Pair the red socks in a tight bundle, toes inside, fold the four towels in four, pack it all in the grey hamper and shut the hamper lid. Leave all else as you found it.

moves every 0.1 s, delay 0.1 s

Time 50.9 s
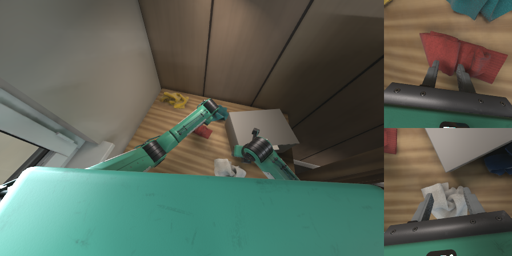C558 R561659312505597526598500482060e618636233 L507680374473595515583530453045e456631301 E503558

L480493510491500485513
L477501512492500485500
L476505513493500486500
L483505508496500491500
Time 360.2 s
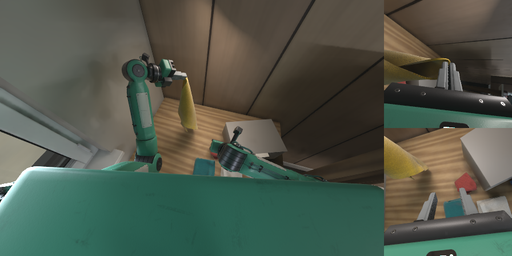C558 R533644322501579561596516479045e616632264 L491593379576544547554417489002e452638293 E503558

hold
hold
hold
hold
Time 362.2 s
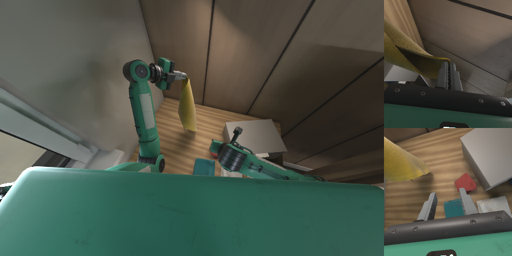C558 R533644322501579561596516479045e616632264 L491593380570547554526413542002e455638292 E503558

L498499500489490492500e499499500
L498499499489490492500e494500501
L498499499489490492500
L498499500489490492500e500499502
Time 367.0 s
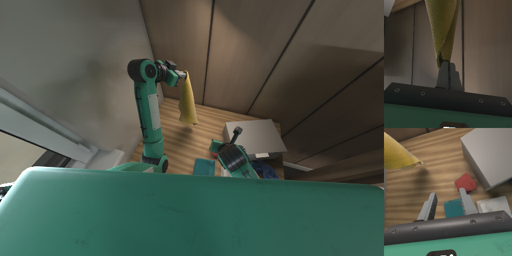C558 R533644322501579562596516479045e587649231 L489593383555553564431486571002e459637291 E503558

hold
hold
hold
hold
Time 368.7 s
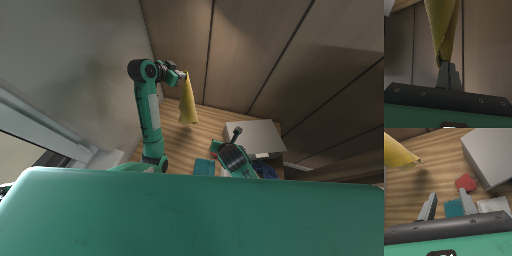C558 R533644322501579562596516479045e587649231 L489593383555553564431486571002e459637291 E503558

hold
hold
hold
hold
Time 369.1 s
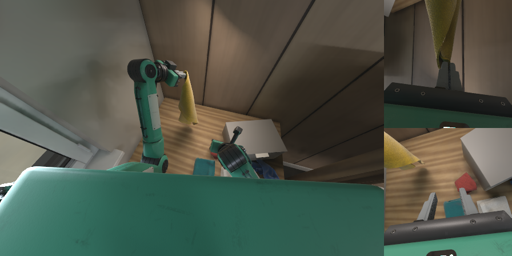C558 R533644322501579562596516479045e587649231 L489593383555553564431486571002e459637291 E503558

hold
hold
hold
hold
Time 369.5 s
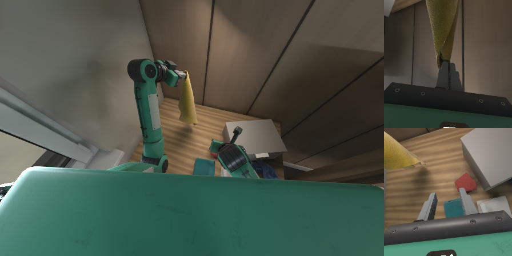C558 R533644322501579562596516479045e587649231 L489593383555553564431486571002e459637291 E503558

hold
L500499496500505500500
L501499494500510500500
L501499494500513500500e488498509
L501499494500514499500
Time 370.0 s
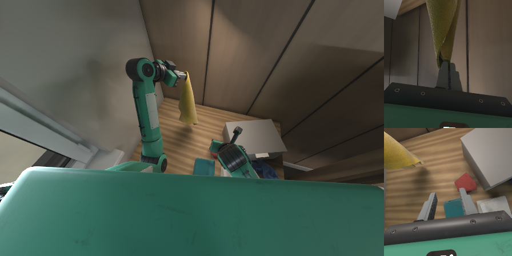C558 R533644322501579562596516479045e587649231 L490593381561553559438485577002e457637292 E503558

L501499493500514499500
L502499492500514500500
L502499493500514500500
L502498493500514500500e482496511
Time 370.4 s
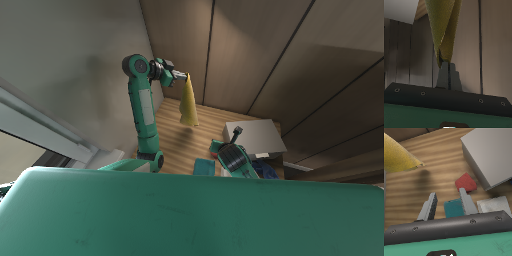C558 R533644322501579562596516479045e587649231 L491593379571553546454486588002e454636295 E503558

L502498493500514500500e473496512
L501499493500514500500e469495512
L501499494500514500500e470494512
L502499493500514500500e471493512
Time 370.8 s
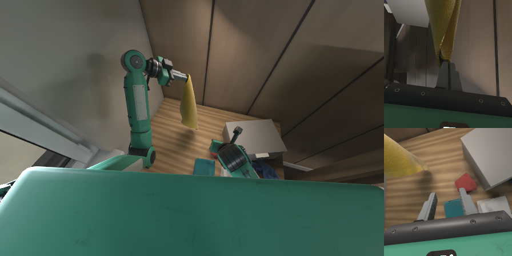C558 R533644322501579562596516479045e587649231 L492593377579553531472486595002e444634300 E503558

L503499493500514500500e472492511
L503499493500514500500e473490511
L502499493500514500500e474489511
L502499493500514499500e475488512
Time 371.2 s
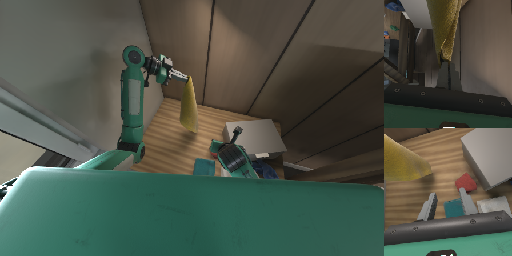C558 R533644322501579562596516479045e587649231 L493593375583553515491486599002e433631304 E503558

L502498493500514499500e476487512
L502499493500514500500e478486512
L502499493501514500500e482485512
L502499493500514500500e489487512
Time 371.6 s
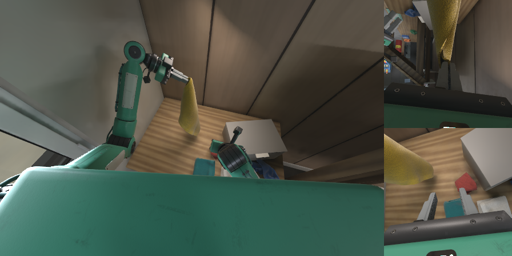C558 R533644322501579561596516479045e588649231 L494593372585553499511486598002e423626308 E503558

L502498493500514500500e491486512
L502498493500513500500e490485512
L501499495500509500500e492489508
hold
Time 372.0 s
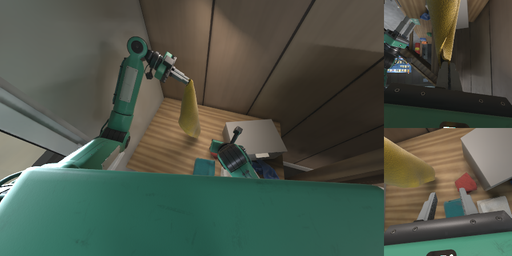C558 R533644322501579562596516479045e587649231 L495593370583553483529486595002e418620313 E503558

hold
hold
hold
hold
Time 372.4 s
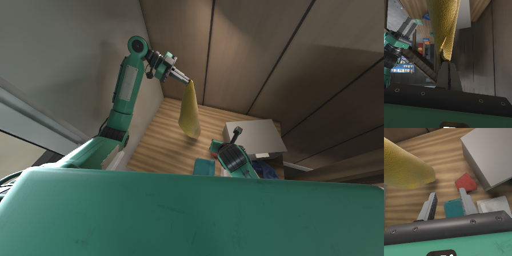C558 R533644322501579562596516479045e587649231 L495593370583553482530486594002e417619314 E503558

L501499499
hold
hold
hold
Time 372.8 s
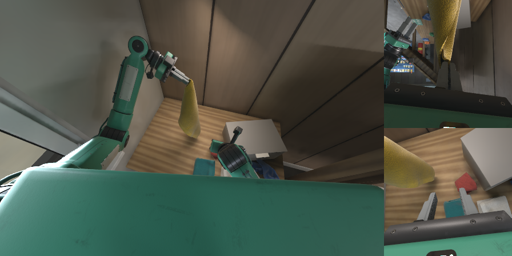C558 R533644322501579561596516479045e587649231 L495593370583553482530486594002e417619314 E503558

hold
hold
hold
hold
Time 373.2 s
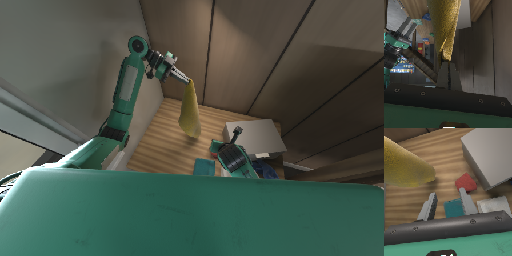C558 R533644322501579562596516479045e587649231 L495593370583553482530486594002e417619314 E503558

hold
hold
hold
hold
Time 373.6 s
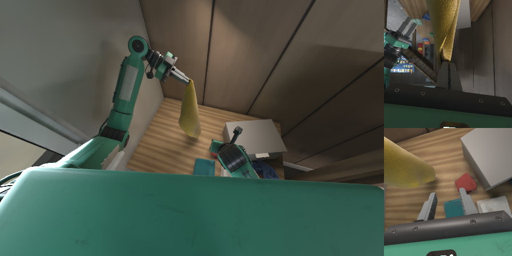C558 R533644322501579562596516479045e587649231 L495593370583553482530486594002e417619314 E503558

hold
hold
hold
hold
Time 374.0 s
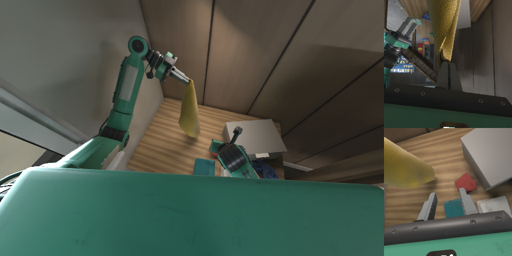C558 R533644322501579562596516479045e587649231 L495593370583553482530486594002e417619314 E503558

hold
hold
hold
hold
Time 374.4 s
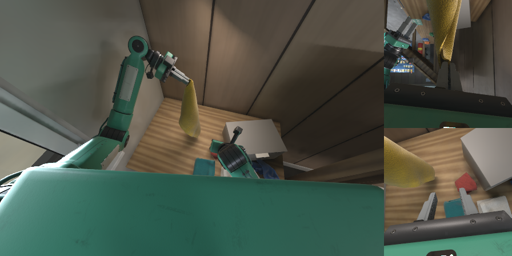C558 R533644322501579562596516479045e587649231 L495593370583553482530486594002e417619314 E503558

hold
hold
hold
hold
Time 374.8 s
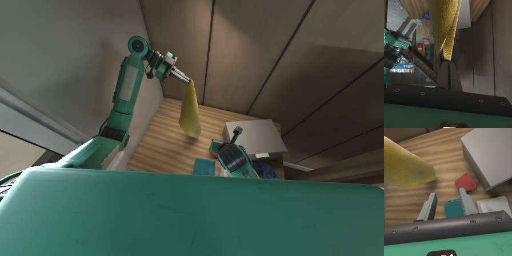C558 R533644322501579562596516479045e587649231 L495593370583553482530486594002e417619314 E503558

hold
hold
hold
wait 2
R504500503496495502500 L500499498
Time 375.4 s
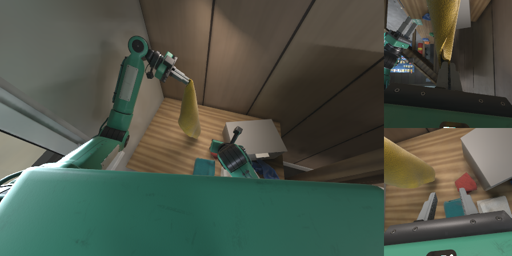C558 R533644322501579562596516479045e587649231 L495593370583553482530486594002e417619314 E503558

R508501506492489504500 L500499497500501500500
R511501509490487506500 L500500497e496498501
R511501510490487506503 L501500497500502500500e492496501
R509501510490487506500 L500499496
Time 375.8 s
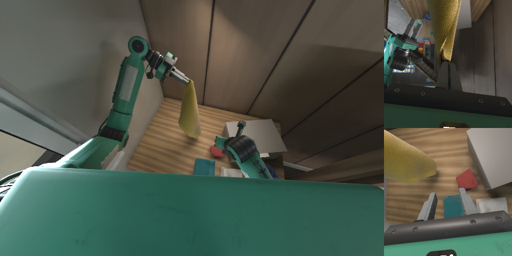C558 R536645325488585552598520491046e592648235 L495593369583553481531486594002e416619314 E503558

R507501510490487505500 L499498496
R507501510490487505500 L498499496500501500500
R507501511490487505500 L499499496500502500500
R506501511490487506500 L500499496
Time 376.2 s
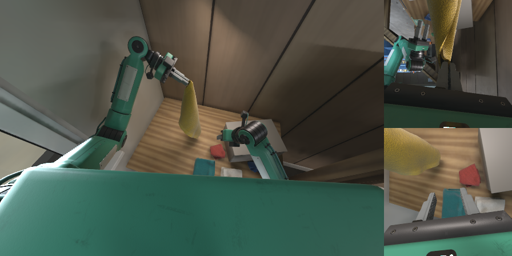C558 R539645330473590535596527506048e598646244 L495593368582553480532486594002e414619314 E503558

R505501512490488506503 L500499496
R505501513490488505500e514489530 L499499496500501500500
R504501514491487506500e520485530 L499498495500502500500
R504501514497488508500e517488518 L499498495
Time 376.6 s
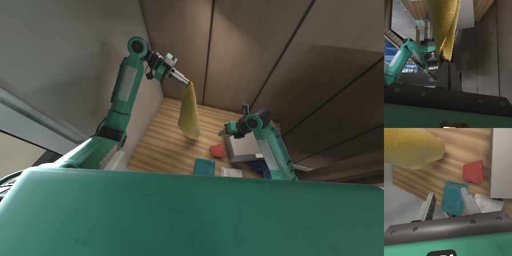C558 R542646336461591516592536518051e602643254 L495593367582553478534486593002e414619313 E503558

R503501515503489511500 L500499495500502500500
R503501516506489512500 L499499495e496498501
R502502517506489512500 L499499494501502500500e492496502
R501502518506490512500 L498499495501502500500e490494502
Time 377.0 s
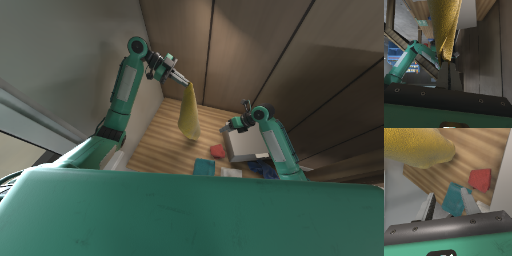C558 R543647343446583511581548535051e606640258 L494593366581553477536486592002e413618313 E503558

R500502518506490512500 L498499496500502500500e491494502
R501502518507490512500 L498499496
R501502516507490511500 L499499496500502500500
R500501514509491509500 L499499495
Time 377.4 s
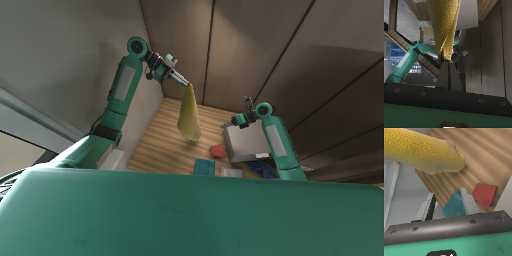C558 R543648350431572508565557550051e606639260 L494593364581553475537486592002e410617313 E503558

R499501513511492508500 L499499496500502500500
R498501512513493506500 L499499496
R498501512515494505500 L499499496
R498501512516494504500 L499499496500501500500
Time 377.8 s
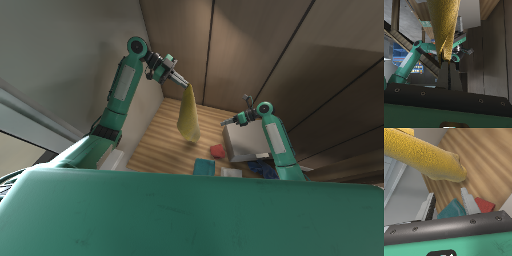C558 R543649356422562511552554566051e604640262 L494593363580553474539486591002e410617313 E503558

R498501511515494504500 L499499496
R497500511515494504500
R497501512516494505500 L499499497500501500500
R496501511516494505500 L499499497
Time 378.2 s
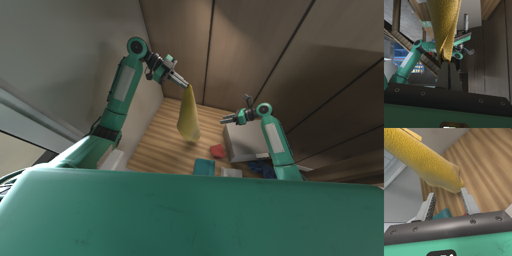C558 R542649362417554516542541581051e602641262 L494593363580553473540486591002e409617313 E503558

R496501510515494504500 L499499496500502499500
R495500509515494504500
R494500509515494505500 L499499497500501500500
R494500508515495505500 L499499497
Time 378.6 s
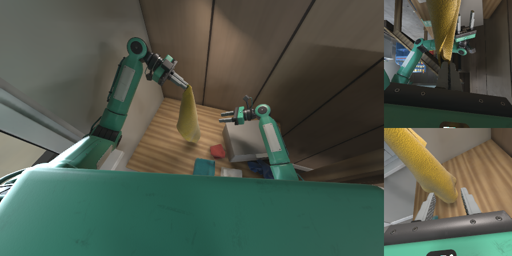C558 R540650366412544519532524592051e599642264 L494593362580553472542485590002e410617313 E503558

R494500508516495504500 L499499497500501500500
R493500507516494504500 L500499497
R493499506514494504500 L500499497500501500500
R496499504509497503500
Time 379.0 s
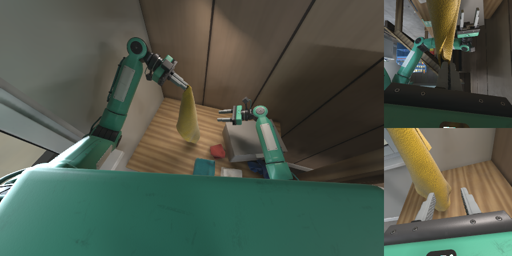C558 R538650370408534521523505597051e595643265 L494593361580553471542486589002e409617313 E503558

hold
hold
R500499498500500500500
hold
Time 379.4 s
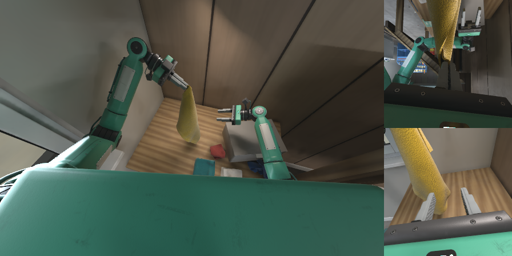C558 R537650371407531521522500598051e593643266 L494593361580553471543486589002e409617313 E503558

hold
hold
R500498499 L499499499
hold
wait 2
